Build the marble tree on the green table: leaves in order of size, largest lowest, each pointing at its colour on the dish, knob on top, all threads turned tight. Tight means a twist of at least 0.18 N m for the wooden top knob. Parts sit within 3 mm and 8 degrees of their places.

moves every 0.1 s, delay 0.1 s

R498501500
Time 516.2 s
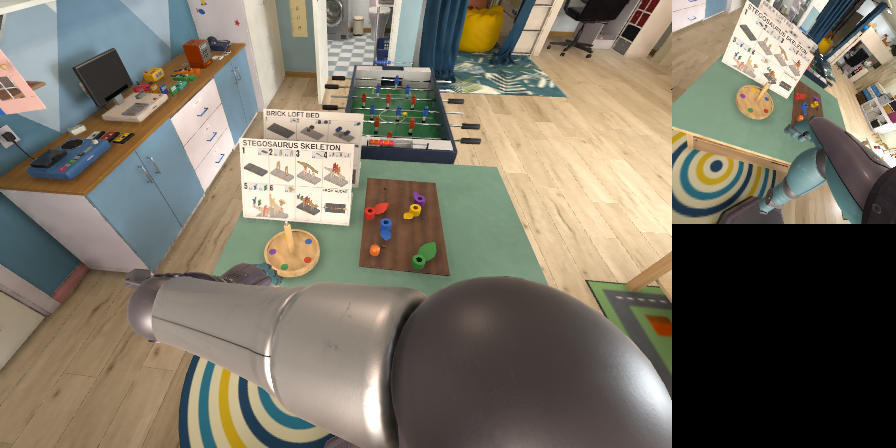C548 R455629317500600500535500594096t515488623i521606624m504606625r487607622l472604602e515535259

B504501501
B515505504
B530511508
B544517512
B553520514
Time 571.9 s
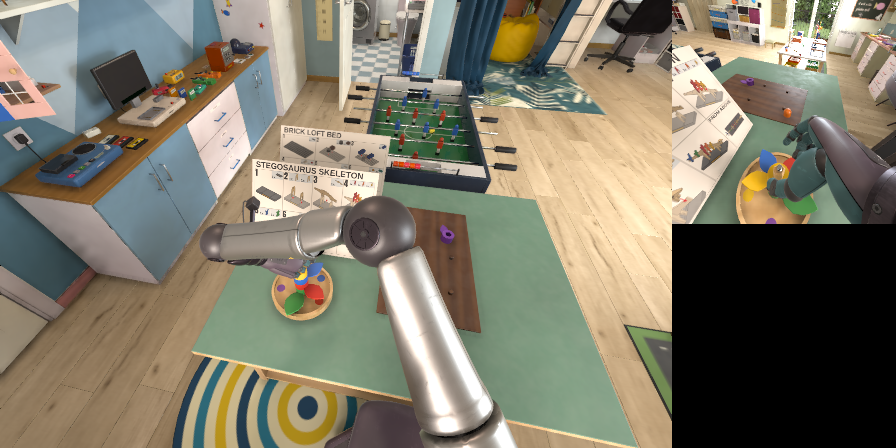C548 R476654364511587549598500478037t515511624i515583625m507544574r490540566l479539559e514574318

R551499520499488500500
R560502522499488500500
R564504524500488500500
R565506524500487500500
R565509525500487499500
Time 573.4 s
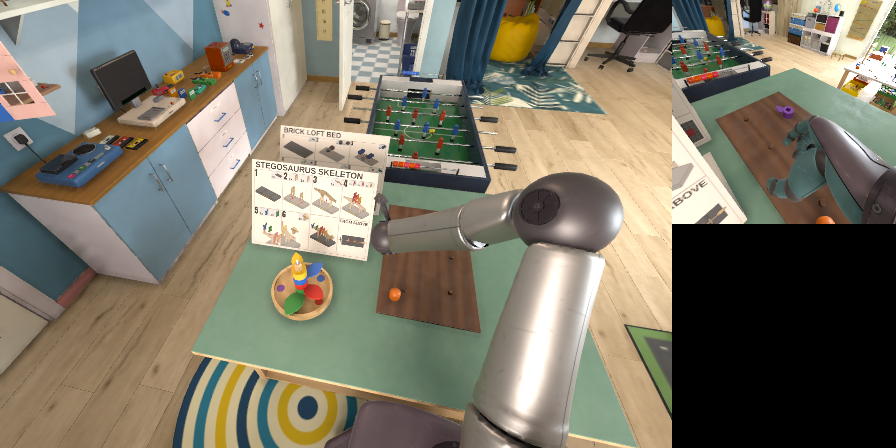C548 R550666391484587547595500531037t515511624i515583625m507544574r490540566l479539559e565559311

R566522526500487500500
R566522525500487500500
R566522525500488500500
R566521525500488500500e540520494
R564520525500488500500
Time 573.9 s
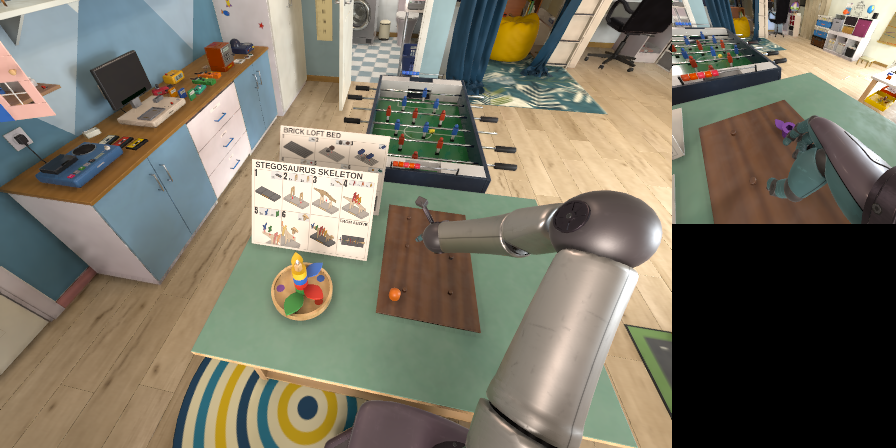C548 R576675401476587543588501548037t515511624i515583625m507544574r490540566l479539559e579565310

R560517524501487500500
R550515521501487499500
R536512516501487499500
R522510512500488499500
R512508508500489500500
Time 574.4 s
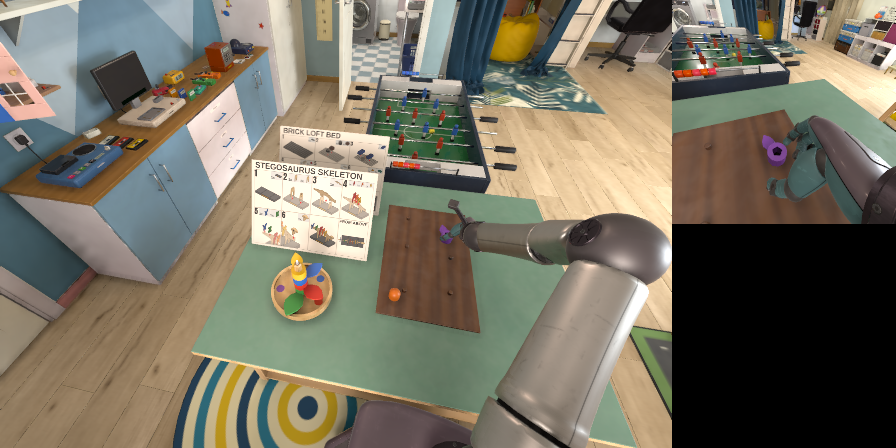C548 R597681409469587539578500563037t515511624i515583625m507544574r490540566l479539559e590575310

R505506506500491500500
R502505504500494500500
R500503503500496500500
hold
hold
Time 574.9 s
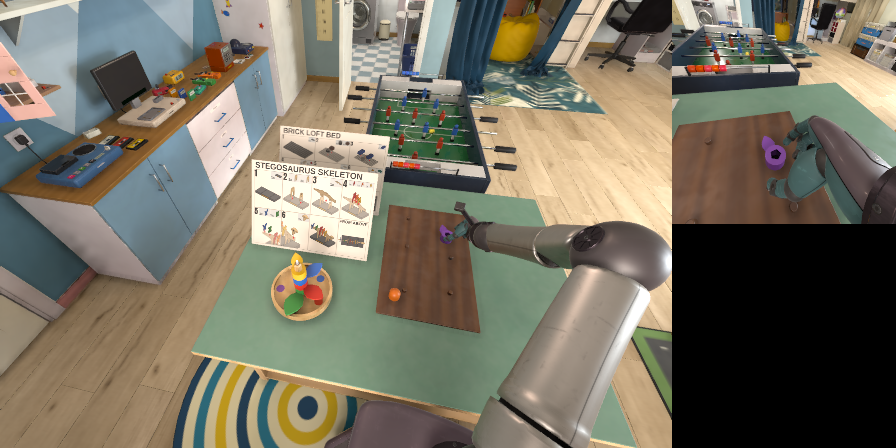C548 R599683410465587535571500571037t515511624i515583625m507544574r490540566l479539559e594579310

hold
R501503506
R502506511
R504513518
R505521522t500506500i500495500
R503527518
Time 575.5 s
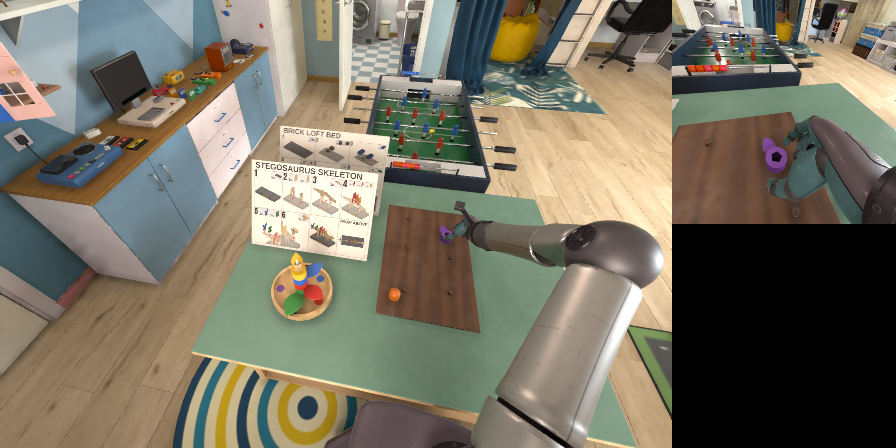C548 R599684412465587535570500571037t515511624i515583625m507544574r490540566l479539559e592581312

R502529512i500495500
R501523505t500504500i500495500
R501516503i500495500
Rt500503500i500495500
Rt500504500i500495500
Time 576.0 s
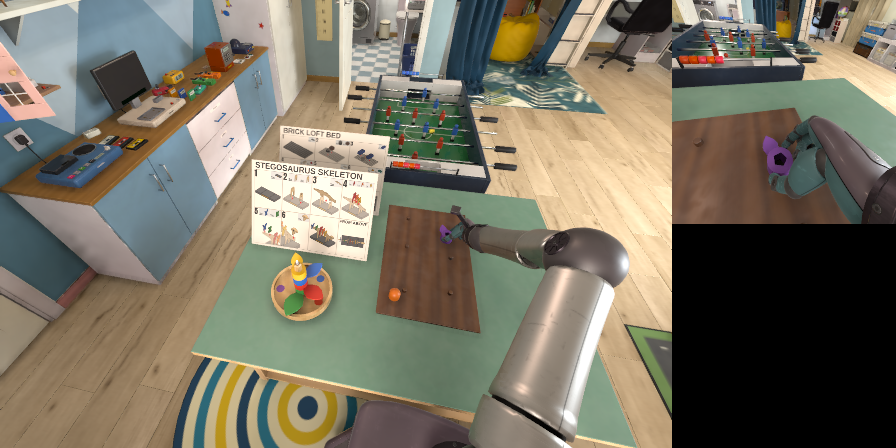C548 R600693416464587535570500571027t515518624i515575625m507544574r490540566l479539559e593590316

Rt500501500i500499500
Rt500509499i501492499m500500499r500501499l500500499
Rt501517496i502483496m500500497r500500497l500500497
Rt502523494i503478494l501500497
R500501502m500500497r500500497
R500498502t501523494i503477493m500500497r500500497l501501498
R500490502m500500497r500500497l500500498
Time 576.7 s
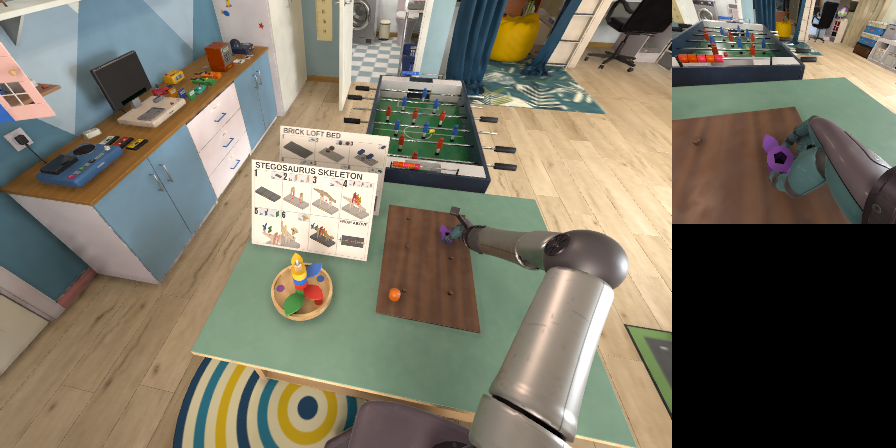C548 R600694416465587535570500571022t515521624i515572625m507544571r490540563l479539556e593590316

R499479502m500500497r500500497l500500498
R495468500500499500500t502523494m500500497r500500497l500500498
R489461497500496500500
R477458493500492500500m500500497r500501498l500501498
R463457488499488500500
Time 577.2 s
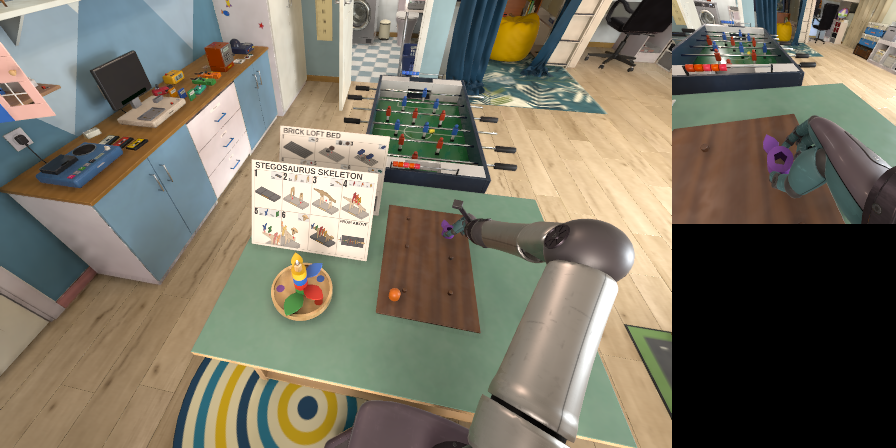C548 R599685416464587535570500572022t515521624i515572625m507544566r490540559l479540553e589582315

R451458483499484500500
R445459481499482500500m500501499r499501499l500501499
R442460479500482500500
R442461479500482500500
R440461479500482500500r500501499e483462472
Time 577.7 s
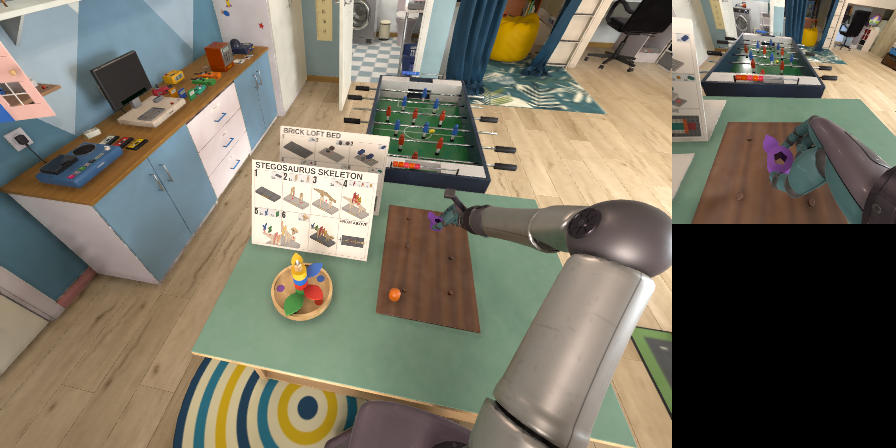C548 R581667409458587527554500584022t515521624i515572625m507545563r490541557l478541551e584566307

R440461479499481500500e478463473
R438465479499481501500e478467474
R437471478499480501500e483472476
R435480477499480501500
R433489477500480500500
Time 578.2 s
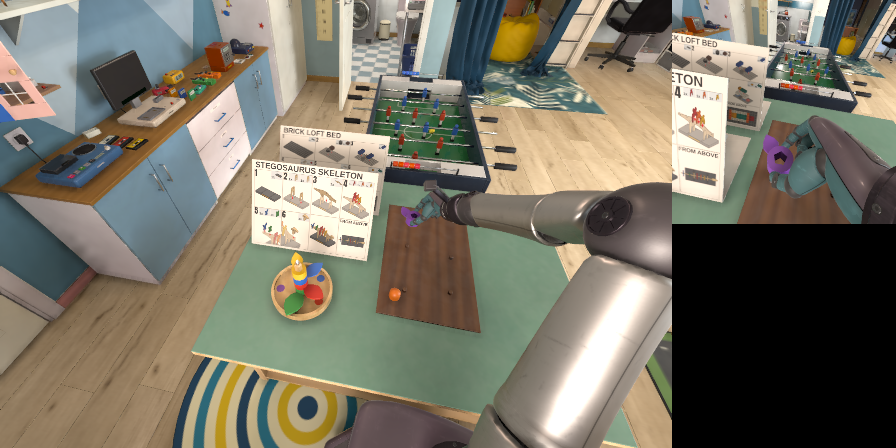C548 R556651399453587515530500595023t515521624i515572625m507545563r490542556l478542551e576553299

R432496477500480500500
R432500477500479500500
R432501477500479500500
R432502476499479500500
R432501477499480501500
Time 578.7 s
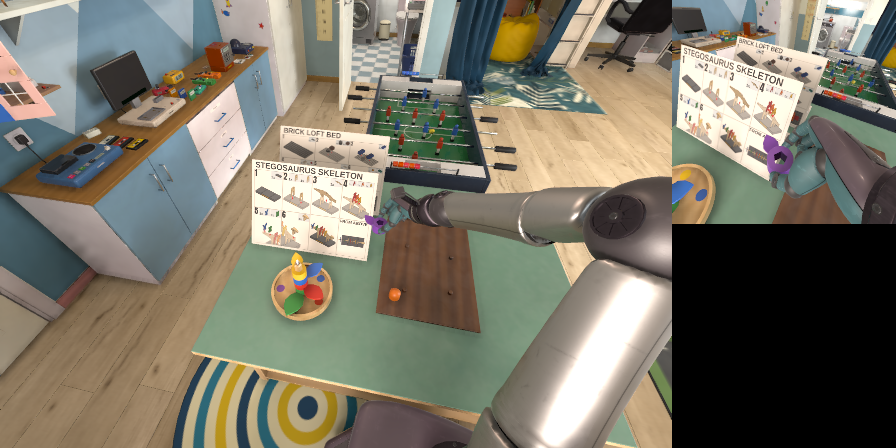C548 R529648388451587501502500600023t515521624i515572625m507545563r490542556l478542551e572550297

R431501476499480501500
R431501477500480501500
R431502476500479500500
R433502477500479500500
R435502478500479500500
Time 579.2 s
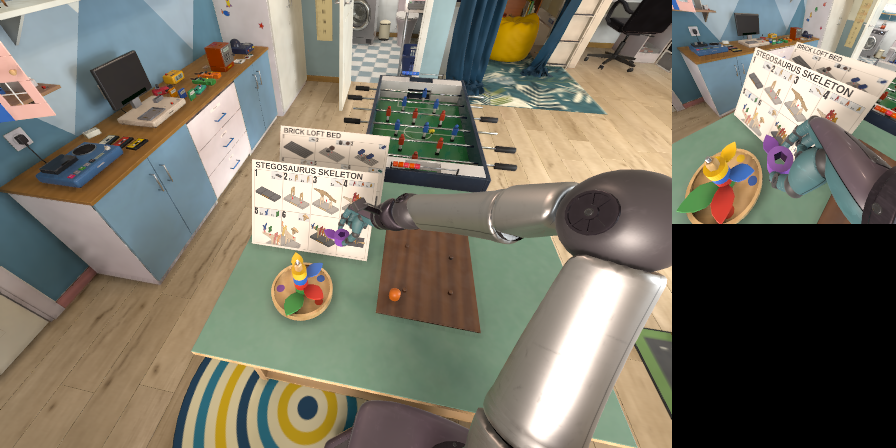C548 R502648377452587487473500596023t515521624i515572625m507545563r490542556l478542551e566550300

R444503482500480500500
R457505487500480500500
R472506494500480500500
R485506499500481500500
R492506502499485501500
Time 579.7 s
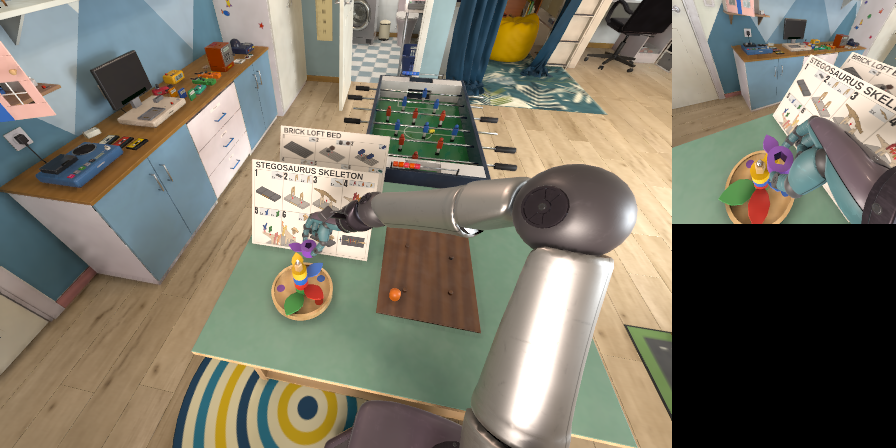C548 R481649369458587474447500585023t515521624i515572625m507545563r490542556l478542551e559553306

R496505503499489501500e501504503
Re501500499
R499502502500497500500
hold
hold
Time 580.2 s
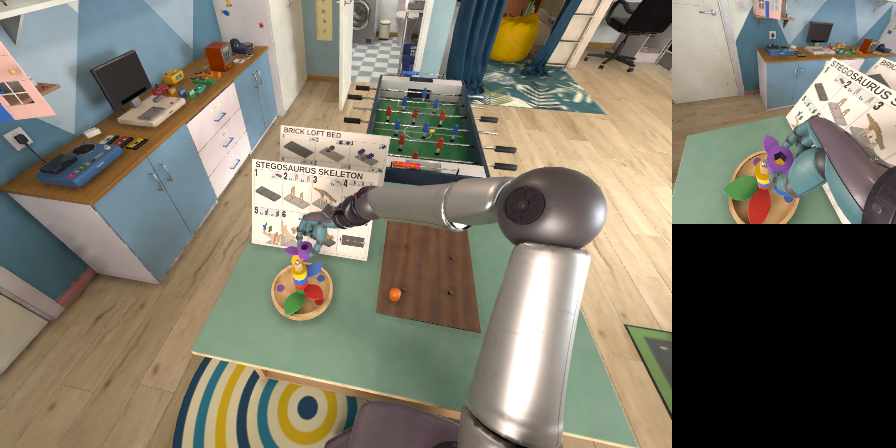C548 R479650369462587467435500576023t515521624i515572625m507545563r490542556l478542551e558557310

hold
R496502500
R493502497
R487503492500499500500
R483504489500498500500
R484506490
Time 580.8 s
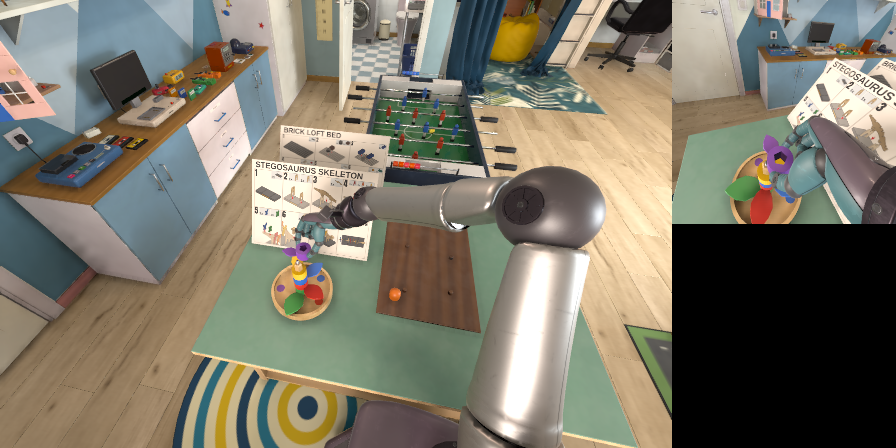C548 R478650368462587467434500575023t515521624i515572625m507545563r490542556l478542551e558557310

R489509494
R495512498
R498514500
R499514501
R499515502
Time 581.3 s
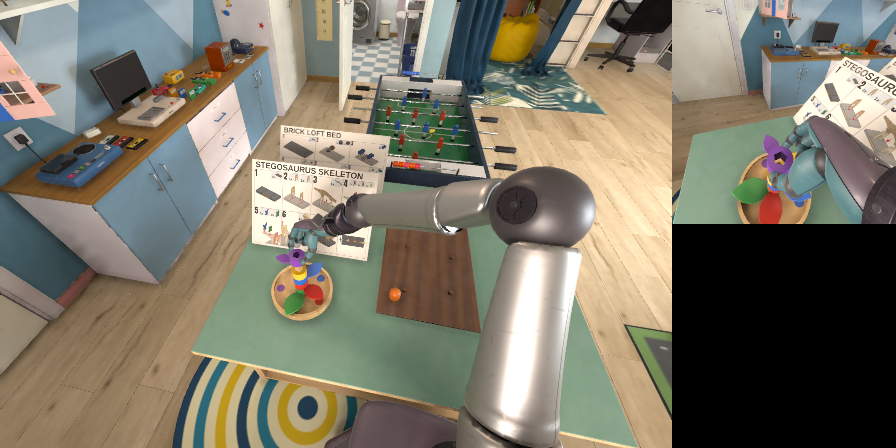C548 R474653364463587467433500574023t515521624i515572625m507545563r490542556l478542551e557558311

R499518502
R499521502
R499520502
R499518502t501517496i503483496r500501500
R500512502t500506499i501494499
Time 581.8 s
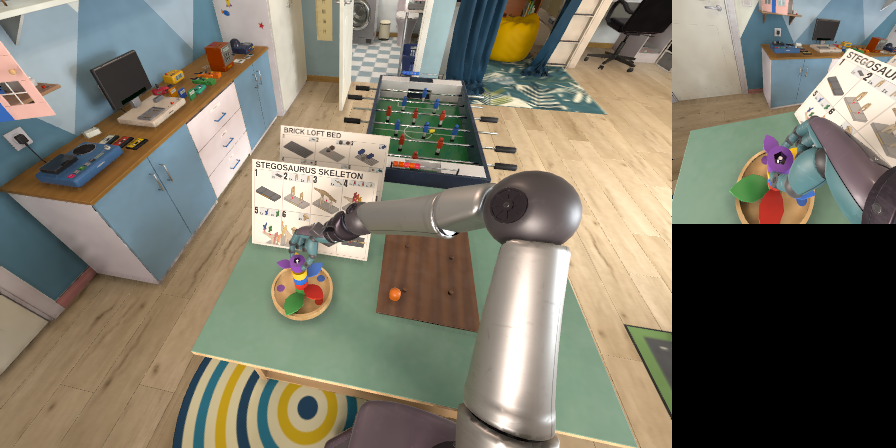C548 R474660364463587467433500574023t515521624i515572625m507545563r490542556l478542551e558562315

Rt500499500i500501500r500499500
Rt500497500i499503500r500499500
Rt500495500i500505500
Rt500495500i500505500m500499505r500500503l500500503
Rt500497500m500498507r500499504l500499503
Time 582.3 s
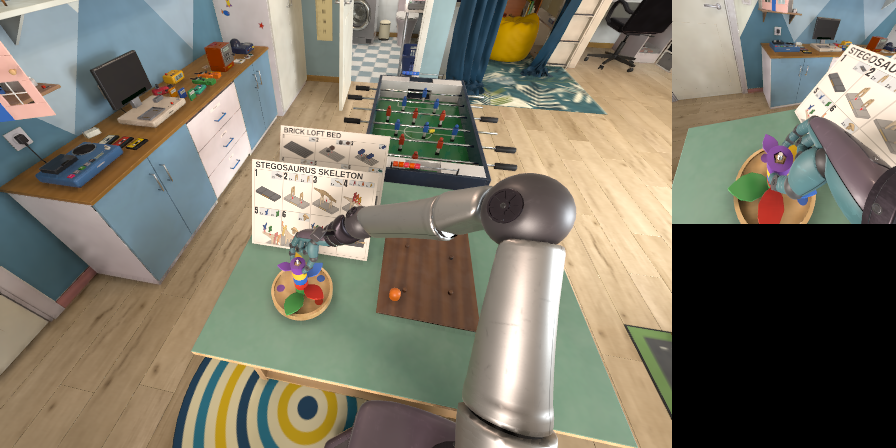C548 R474662365463587467433500574027t515518624i515575625m507545563r490542556l478542551e558564316

Rt500499500m500499507r500499507l501498506
Rm500500506l500499503
Rr500500504l500500503
Rl500500502
Rm499500501r500500502
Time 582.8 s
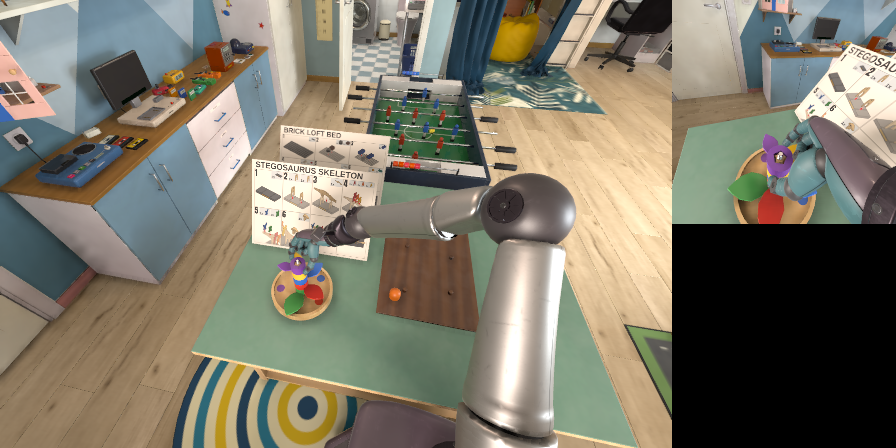C548 R474662364463587467433500574032t515514624i515579625m507543573r490541564l478540557e558564316

hold
Rm500500501l501500501
hold
R499500501t500488500i500512500l500499501
R499498501t500477500i500524500
R499491501t500476499i501523499
R499481502i501513498
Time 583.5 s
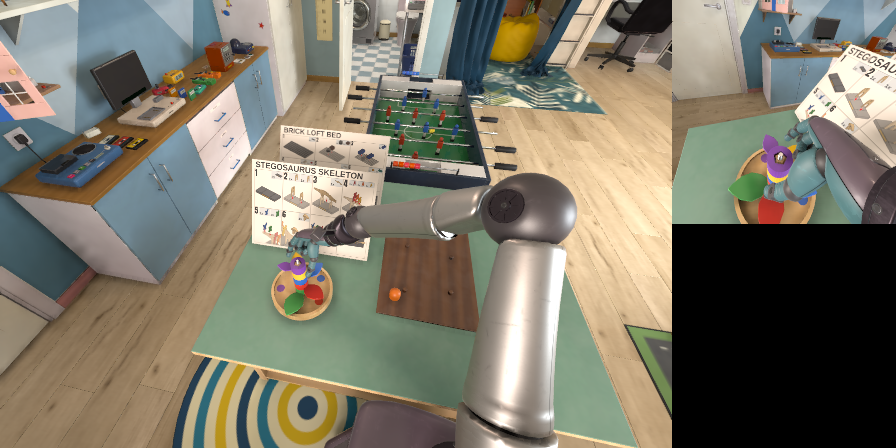C548 R474662364463587467433500574059t515497625i515598626m506543574r490541566l478539560e558564316

R499472502
R499467502
R499470502
R499478502
R499488501
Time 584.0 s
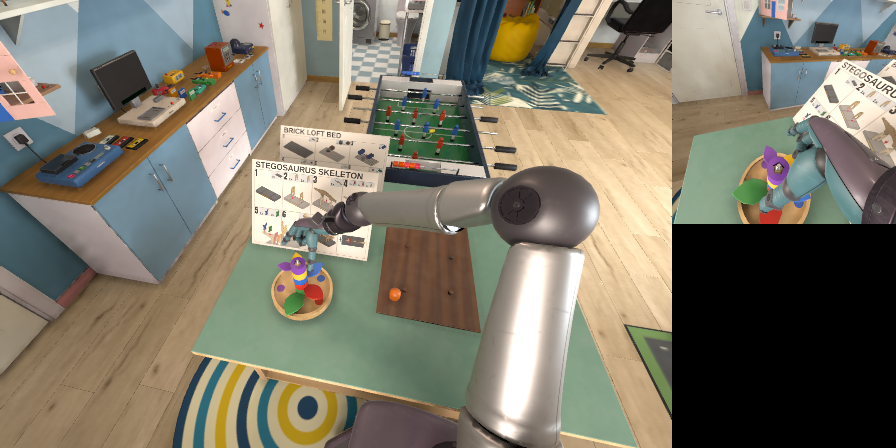C548 R474650365463587467433500574071t515488623i515604624m506543574r490541566l478539560e557557311

hold
hold
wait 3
Ri501502500m499500505
Ri504502500m499503523
Ri507501500m499525543
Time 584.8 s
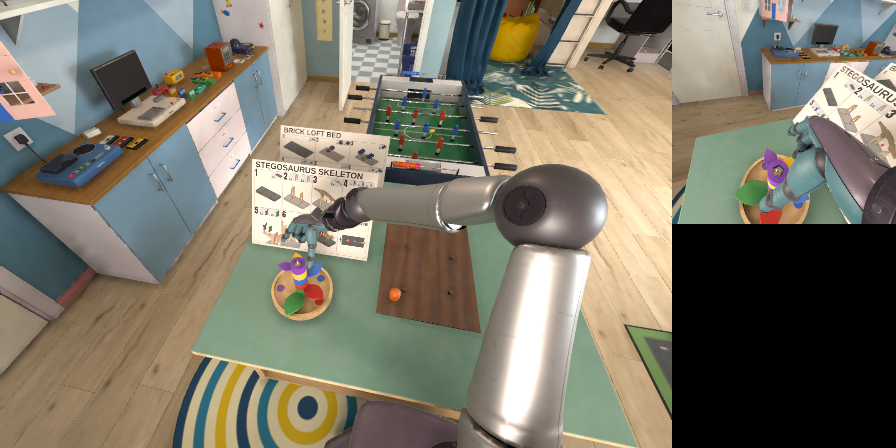C548 R474648364463587467433500574071t515488623i516605624m506543576r490541566l478539560e556555309

Ri507500500m500557542
Ri504500500m501558524
Rm502533505
Rm501513499
hold
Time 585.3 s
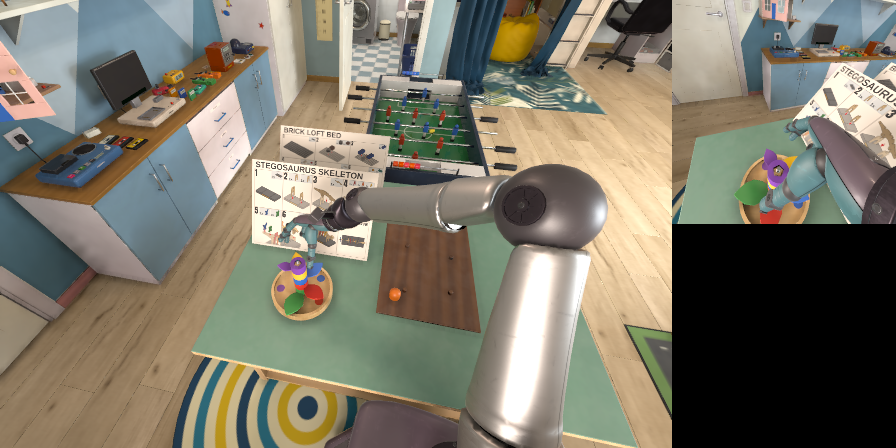C548 R474648364463587467433500574096t515488623i524606624m506602626r490541566l478539560e556555309

Rm500503500
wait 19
R501501502500498500500t500504501i500497501m500497500
R504501502500496499500t500517501i500484501m500487500
R513501502501491497500t500516501
R521502502502486495500t500512500i500488500m500488500
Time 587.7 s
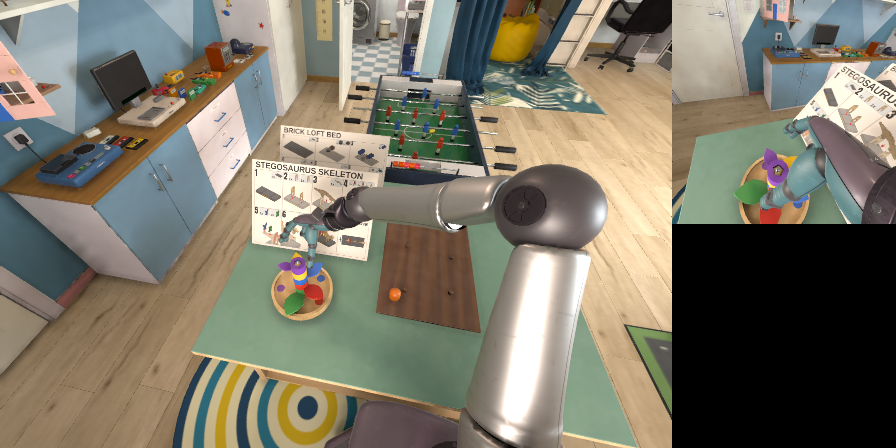C548 R474648364464587466432500573091t515494624i524599625m506601625r490541566l478539560e557555309

R530501502503481494500t500512500i500488500m500488500
R536501502503478493500t500507500i500489500m500488500
R540501502503477493500t500506500i500495500m500490500
R542502501504476493500t500504500i500497500m500495500
R542505500504476493500t500502500m500499500
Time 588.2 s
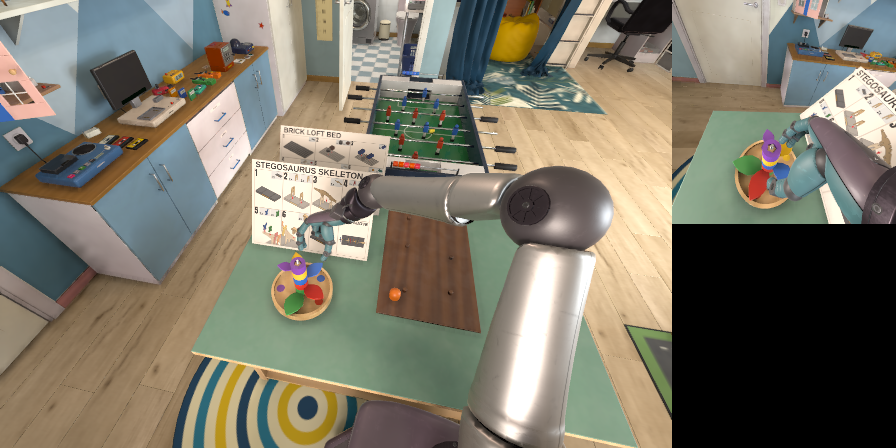C548 R486648364480591463416503554054t515512624i524580625m506581625r490541566l478539560e559556309

R542508500505476493500t500509499i500494499m500497499r500500498l501501498
R542515500506476493500t500503500i500498500m500498500r500499500l501500500
R543521500506476494500t501511499i500495500m500493499r500500498l501500498e510502500
R543528499506476494500t500497500i500502500m500500501r500500501l500500501e511505502
R542533499506477495500i500503500
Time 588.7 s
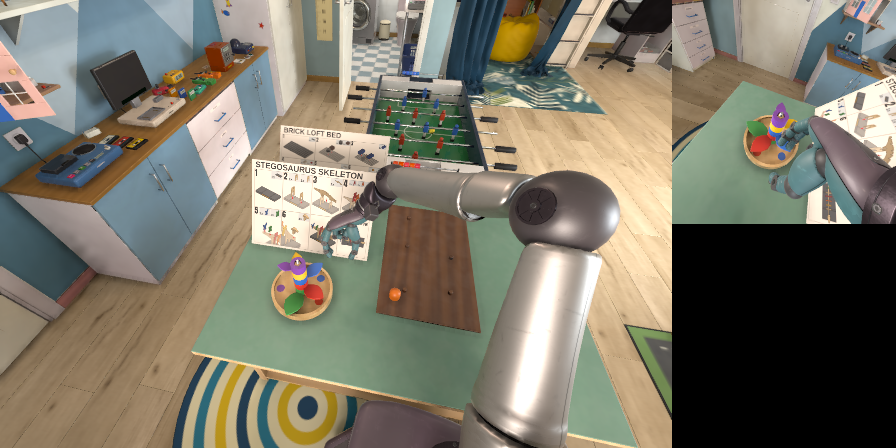C548 R505651364501594467403509524041t515520624i524575625m506576625r490540565l479539559e563559311

R542536499507477495500
R543537499507477496500
R543537499508476496500
R543538499508476496500
R543537498508476497500
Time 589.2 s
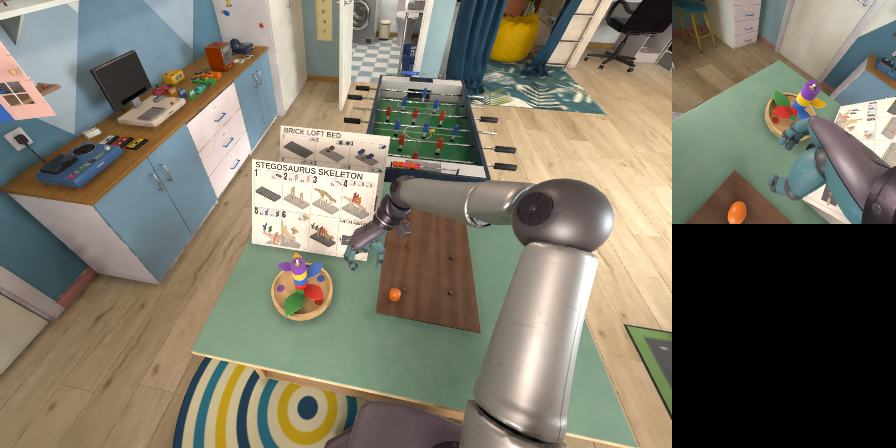C548 R523665363516597479401515493047t515516624i524578625m506578626r490540566l479539560e568565314

R543536498508477497500
R541532498508477498500
R537528499508477499500
R528522499509477499500
R518517500509478500500
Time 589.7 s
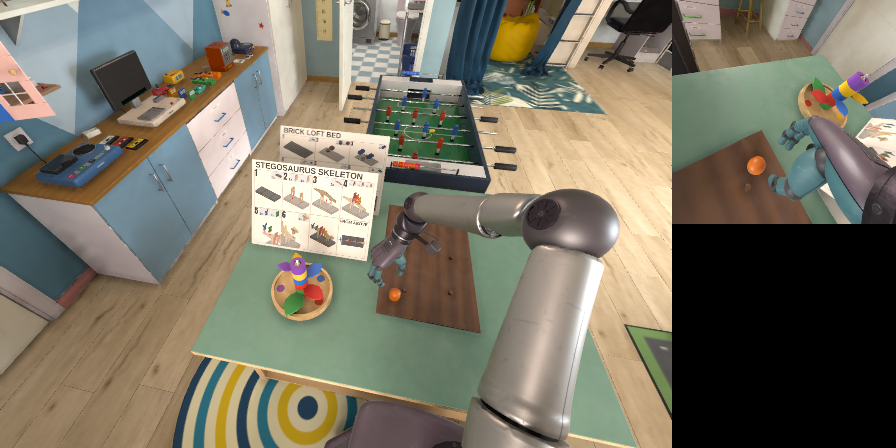C548 R540678363523597497409520463047t515516624i524578625m506578626r490540566l479539560e575570315

R508512500508479500500
R502509500507481500500
R500506501505486500500
R499504501503491500500
hold
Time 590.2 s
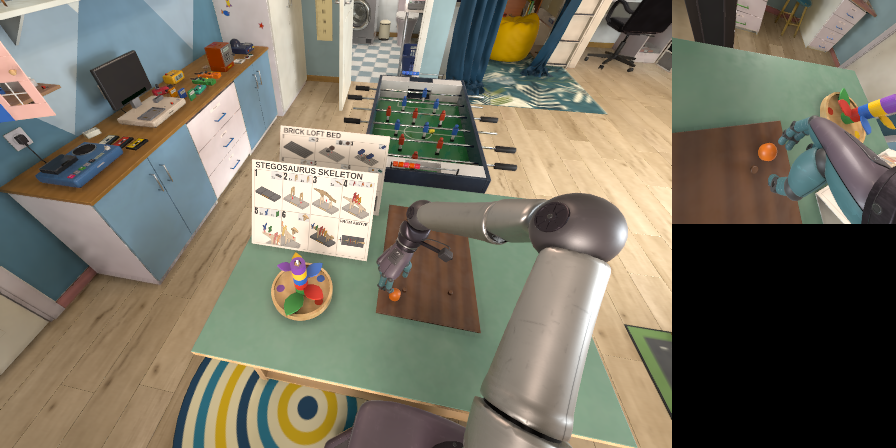C548 R545683363521597514423526442047t515516624i524578625m506578626r490540566l479539560e577571315

R499502501501498500500
hold
hold
hold
R499503500
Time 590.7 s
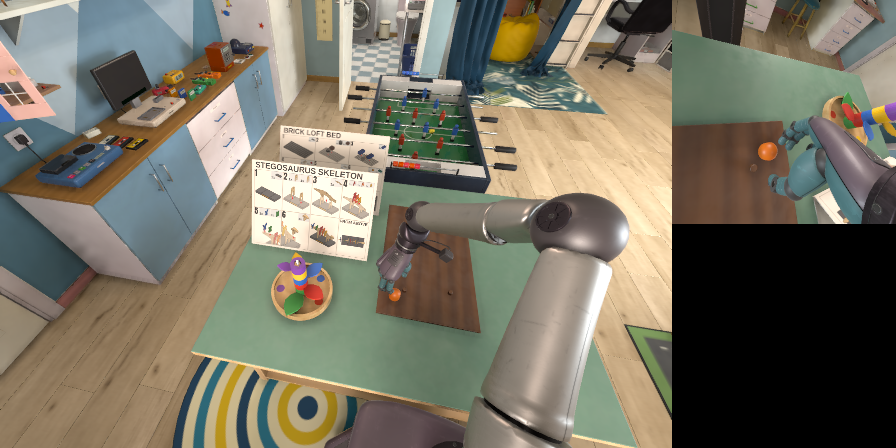C548 R545683363521596517425527439047t515516624i524578625m506578626r490540566l479539560e577571315

R499506498
R499514494
R499522491t500505500i500495500m500494499
R499528492499500500500
R498529495t500505500i500495500m500495500
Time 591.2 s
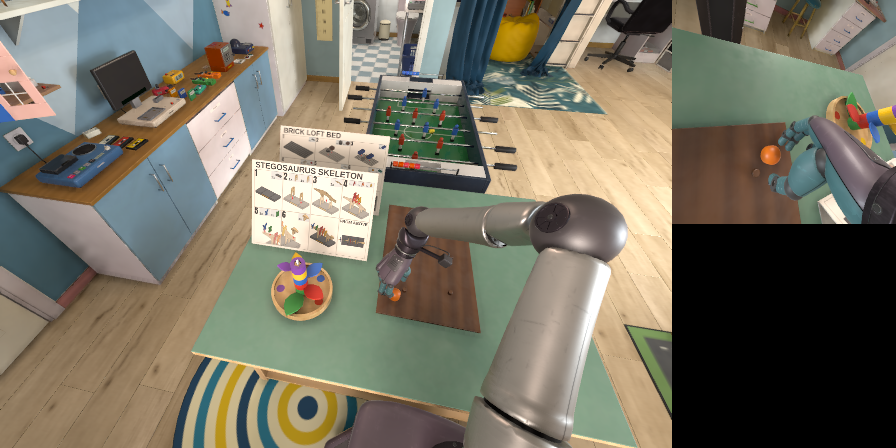C548 R545687360521596517425527439042t515518624i524576625m506574625r490540566l479539560e578571315

R499524499t500504500i500496500m500496500
R499517501i500496500m500496500
Rt500503500i500496500m500495500
Rt500503500i500496500m500496500
Rt500499500i500496500m500498500
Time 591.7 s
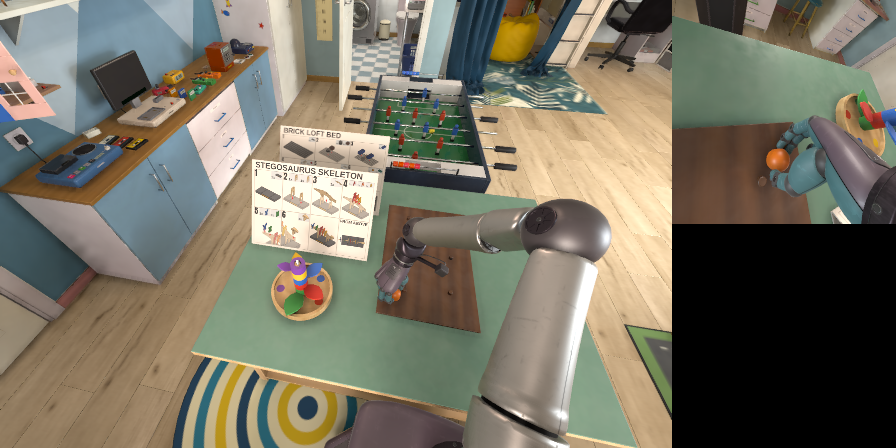C548 R544694359521596516425526439031t515523624i524569625m506568625r490540566l479539560e578576318

Ri500498500m500501500
Rt500507499i500498499m500497499r500500499l500500499
Rt501516497i499496499m500494498r500500497l500500497
R500501501t502520495i499493498m500491497l501500497
R499498501i499492498r500500497
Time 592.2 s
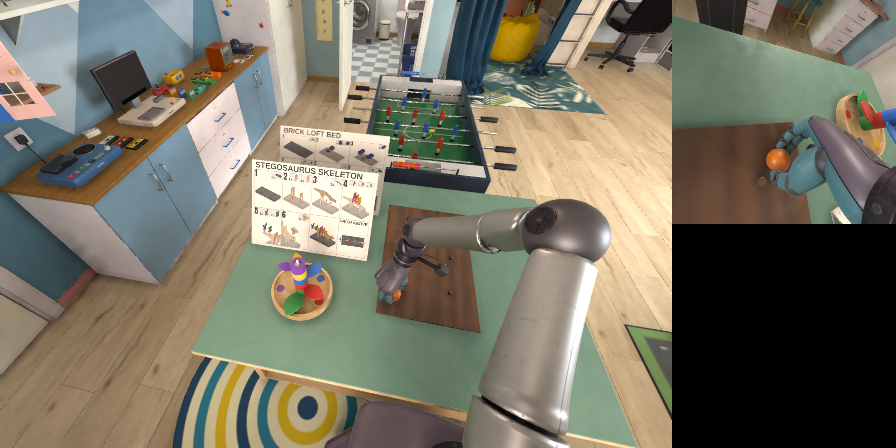C548 R544695359521596516425526439028t515524624i524567625m506567625r490540564l479539558e578576318

R499491501i499491498m499490497r500500497l501501498
R499481502l500500498
R497471502500498500500t501517496r500500497l500500498
R492463502500496500500l500500498
R482459502500491500500r500501497l500501498
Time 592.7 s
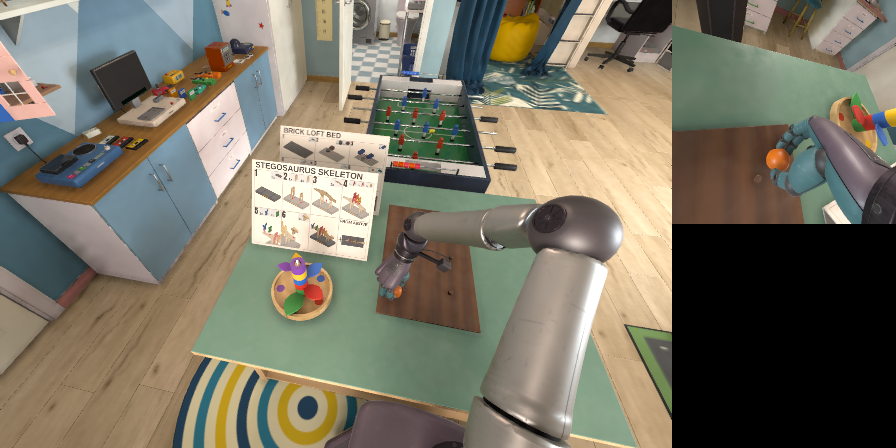C548 R544688359520596517426526438027t515525624i524567625m506566625r490540560l479540554e578573316

R469457502500485500500
R458457502499480500500
R450457502499477500500r499501498l500501498
R446457502499476500500
R444457502500475500500
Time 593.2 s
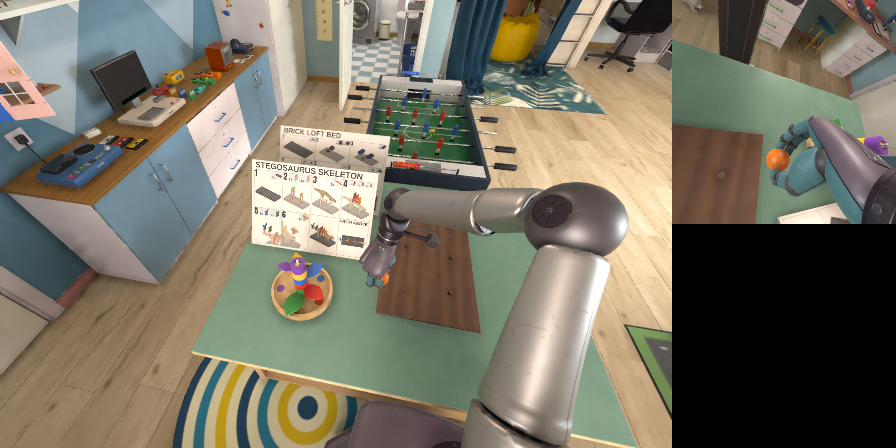C548 R530670360516597521442526423027t515524624i524567625m506566625r490541557l478541552e571565313

R443458502500475500500t501518495r500502499
R443459502500475500500
R443464503500475500500
R443472503500475500500
R443483503500476500500
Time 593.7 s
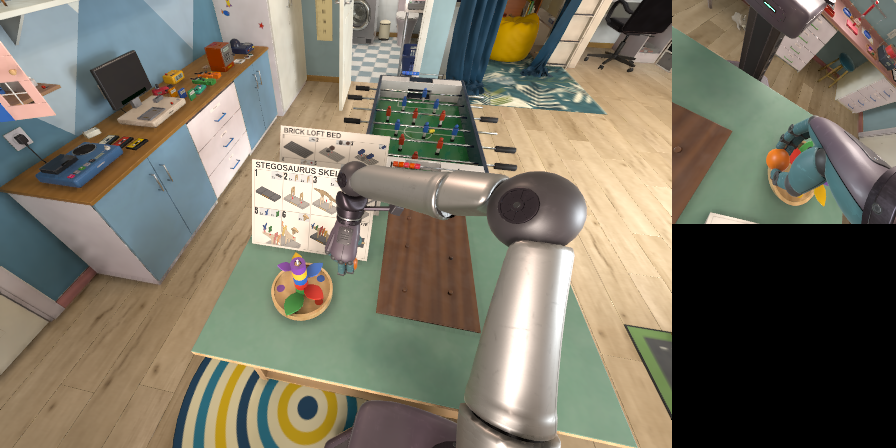C548 R507652360508596525472526408027t515524624i524567625m506566625r490543556l478541551e559562314

R443492503499476500500
R443498503499475500500
R443501503500475500500
R445502503500475500500
R448503502500475500500
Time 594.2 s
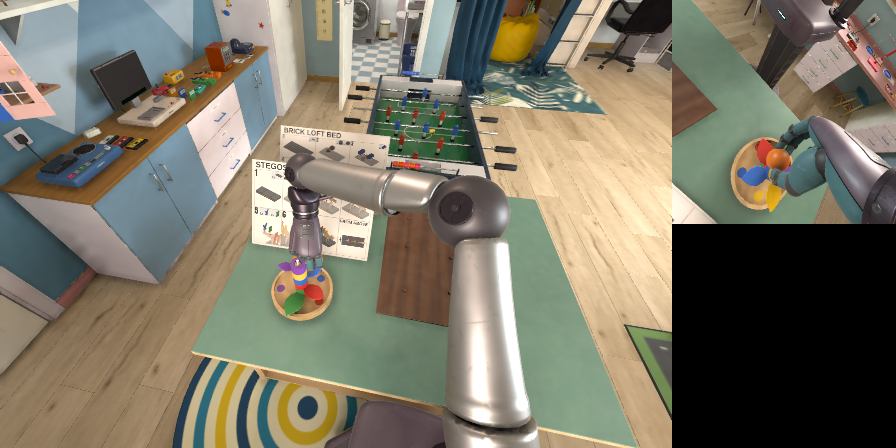C548 R484649361498597526506526404027t515524624i524567625m506566625r490543556l478541551e543568320

R457504502500475500500
R468505502500475500500
R481506502501476500500
R490507501500478500500
R496506501500482500500
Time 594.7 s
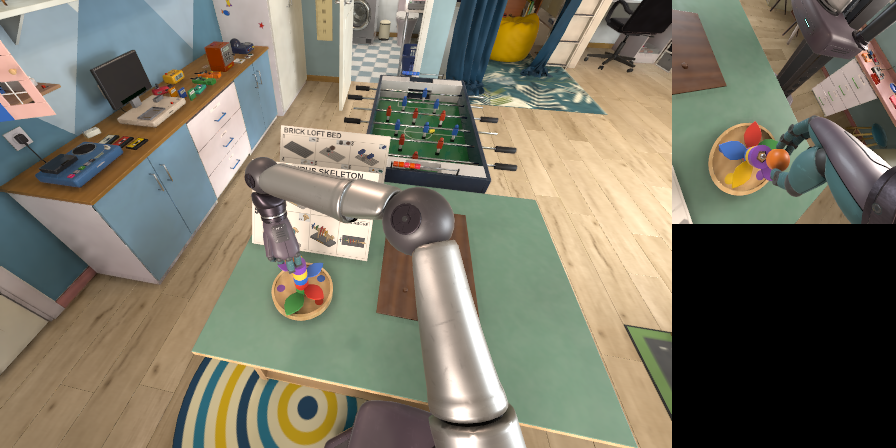C548 R470650361490597524538526411027t515524624i524567625m506566625r490543556l478541551e529575323

R498505501500487500500
hold
hold
R499502502500499500500
hold
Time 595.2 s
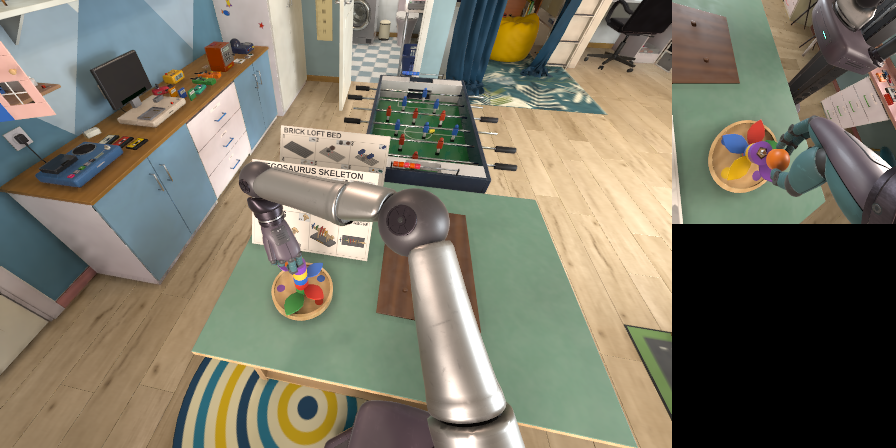C548 R469651360486596522551526418027t515524624i524567625m506566625r490543556l478541551e527576323

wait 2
R502501503
R505502505
R509502508
R510503509
R509503509
R507504507
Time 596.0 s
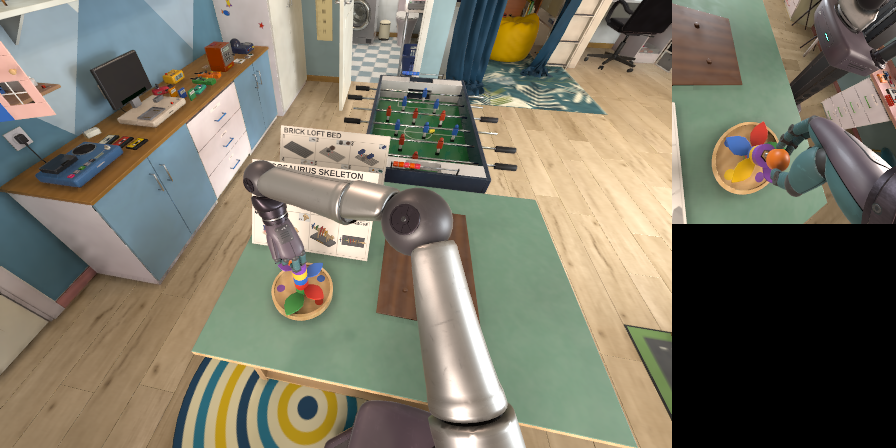C548 R471651362486596522551526418027t515524624i524567625m506566625r490543556l478541551e528576323

R504505505
R502506504
R500506502
R500506502
R499506502
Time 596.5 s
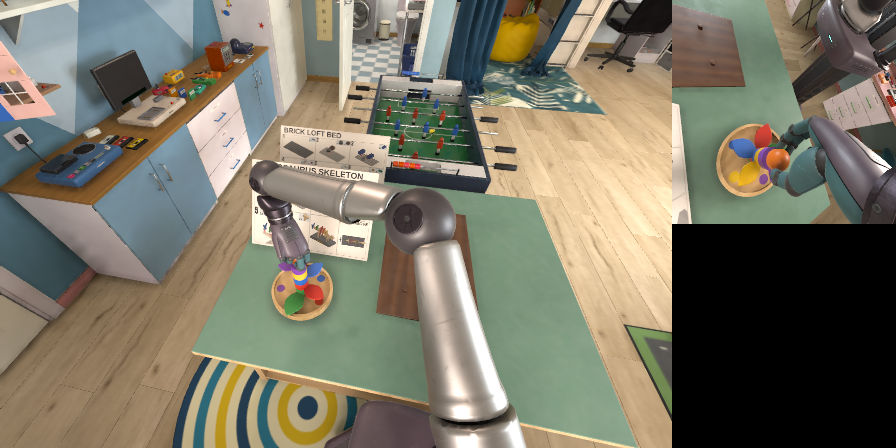C548 R473653363486596522551526418027t515524624i524567625m506566625r490543556l478541551e529576324

R499506502
hold
hold
hold
hold
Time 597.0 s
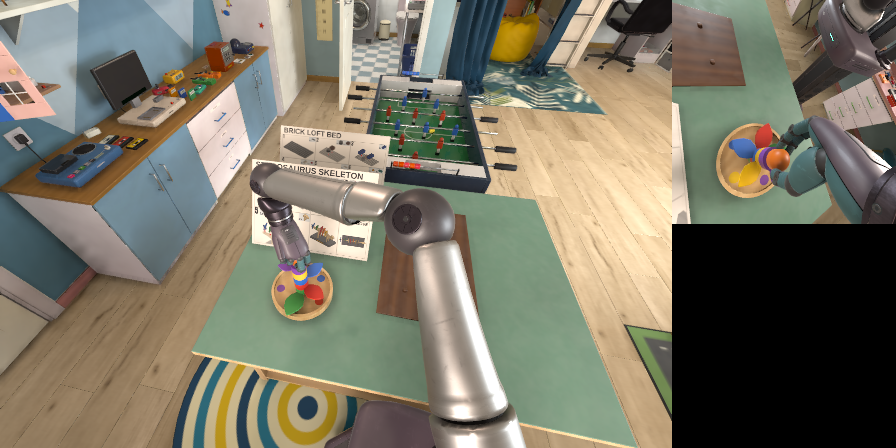C548 R473654363486597522551526418027t515524624i524567625m506566625r490543556l478541551e529577324

R499503502t502520494i498491497m500489495
R499505502500502500500i498490497
R498506501500514500500
R498506501500529500500
R497505501500547500500
R496503502500561500500
